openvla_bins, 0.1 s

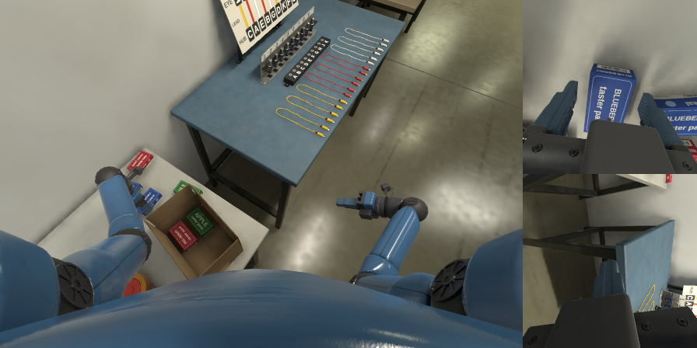R 285 101 864, -75 -3 67, -52 -60 -61, 0. L -485 121 963, 0 48 88, -86 -44 25, 80. Base. Head 0 61. Camera 1733, 0 -48 -88

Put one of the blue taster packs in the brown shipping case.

128 128 128 128 128 128 0 128 131 134 128 128 128 218 128 128 128 128 128
